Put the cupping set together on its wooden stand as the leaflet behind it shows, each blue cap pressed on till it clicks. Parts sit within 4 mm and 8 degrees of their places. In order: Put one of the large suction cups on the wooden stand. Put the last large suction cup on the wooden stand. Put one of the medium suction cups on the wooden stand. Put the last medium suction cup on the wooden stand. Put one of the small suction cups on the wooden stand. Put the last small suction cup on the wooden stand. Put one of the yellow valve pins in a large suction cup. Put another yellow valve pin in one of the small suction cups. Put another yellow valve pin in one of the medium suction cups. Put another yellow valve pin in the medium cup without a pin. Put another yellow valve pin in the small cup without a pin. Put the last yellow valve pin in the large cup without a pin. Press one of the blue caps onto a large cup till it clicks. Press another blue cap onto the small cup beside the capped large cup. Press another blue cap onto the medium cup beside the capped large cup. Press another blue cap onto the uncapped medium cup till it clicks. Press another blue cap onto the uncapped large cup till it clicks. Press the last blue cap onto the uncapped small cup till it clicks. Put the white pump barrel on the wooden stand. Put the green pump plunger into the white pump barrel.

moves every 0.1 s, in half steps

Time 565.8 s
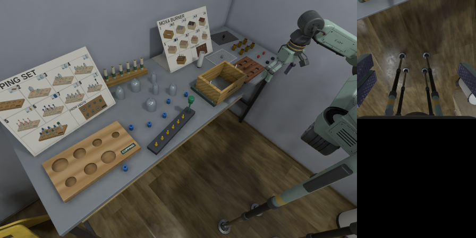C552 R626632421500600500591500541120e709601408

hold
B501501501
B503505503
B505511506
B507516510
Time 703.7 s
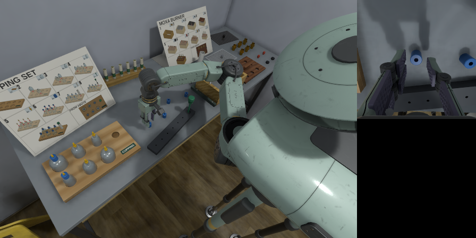C552 R483685388500600500570500571033e569630418

R500516500
R500532498
R500534498
R500526500
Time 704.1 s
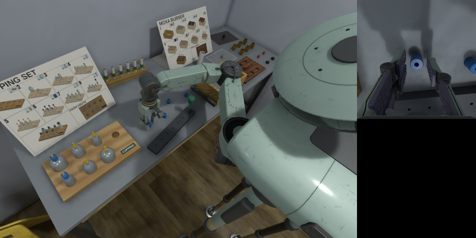C552 R483690388500600500570500571033e569632418

R502516500
hold
hold
hold
R500500500500500498484
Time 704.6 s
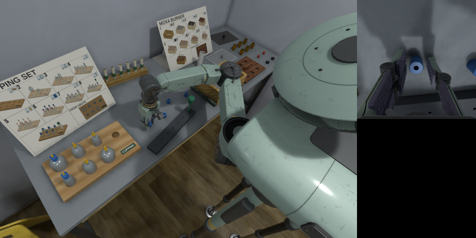C552 R484692388500600500570500571033e569633418

hold
hold
hold
hold
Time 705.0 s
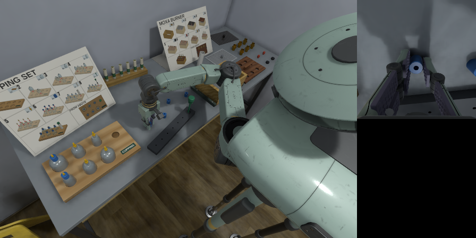C552 R484692388500600500570500571020e568633418

hold
R500490500
R498472498500500500497
R487450487500500500497
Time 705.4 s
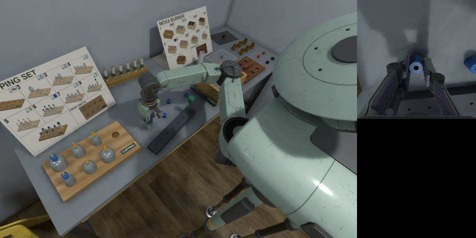C552 R483688387500600500570500571020e568632418

R472434468500500500497
R453438451
R438450437
R428460430
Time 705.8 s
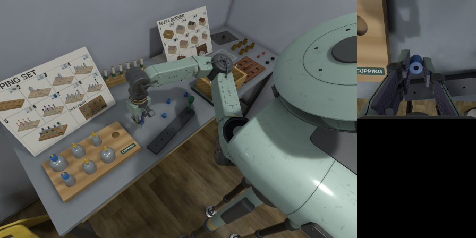C552 R474676378500600500570499571020e555624417

R424466430
R422470434
R418470437
R416470441
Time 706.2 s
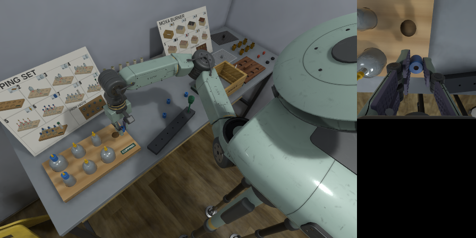C552 R457670364501600500570499571020e533618411

R415468445
R413468451
R407468451
R405470455
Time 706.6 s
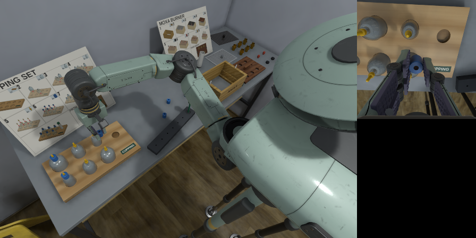C552 R436662351501600500570499571020e513614400

R405470459
R410478467
R418492473
R439510482500500504500
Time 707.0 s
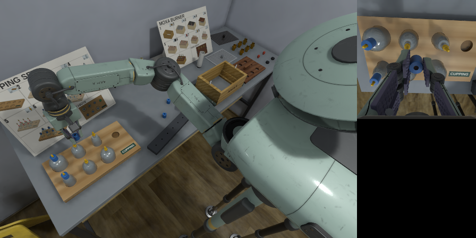C552 R418658344501600500570499571020e497613386

R463522490
R484524501
R496520502
R500510502
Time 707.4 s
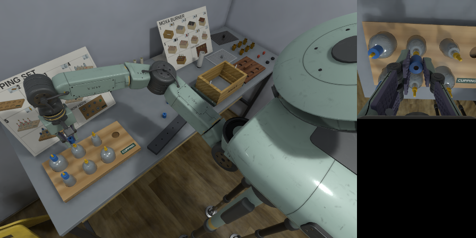C552 R415663343500600500570500571020e494616384

R500504500
R500502500
hold
hold
hold
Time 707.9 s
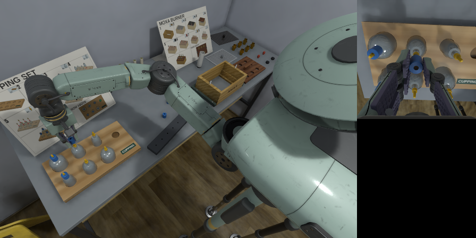C552 R415663343500600500570500571020e494616384

R500512500500500500490
R500526500
R500536500
R500538500
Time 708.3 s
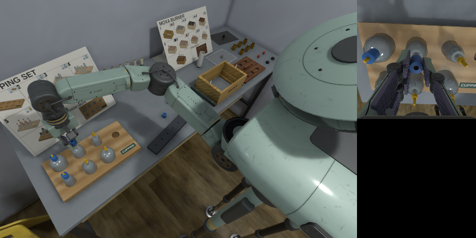C552 R415669343500600500570500571019e494618385

R500534500
R500524500
hold
hold
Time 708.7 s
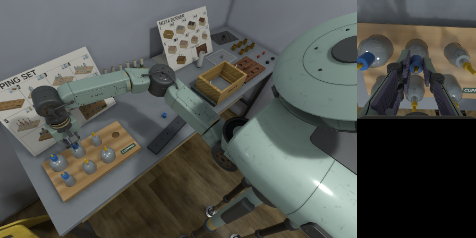C552 R415673343500600500570500571019e494621386

R500500500
hold
R500502500
R500510500
R500518500
R500522500
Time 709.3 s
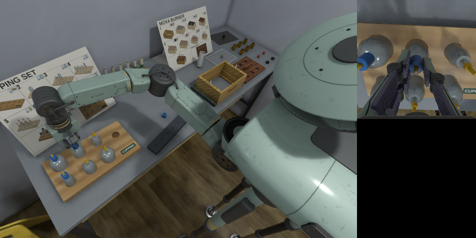C552 R415673343499600500570500571019e494621386

R500528500
hold
hold
R500514500
R500504500500500498510
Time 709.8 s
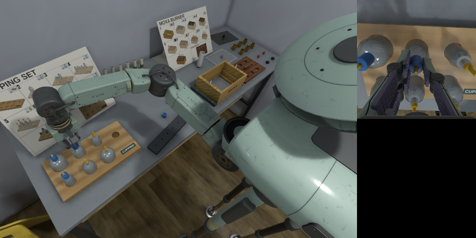C552 R415673343499600500570500571019e494621386

R500500500500500498509
hold
hold
R500496500
